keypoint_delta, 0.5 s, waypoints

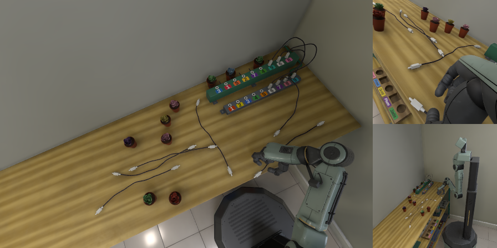R 240 804 114, -20 94 -27, -81 -1 58, 13, tips 22 34 129, 23 79 130, 8 53 89, -14 48 80. Base. Camera 840, -10 92 37, 99 11 0

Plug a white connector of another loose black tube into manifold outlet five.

R486524486499497490493498497t500500500i500499500m500500500r500500500 B500500500
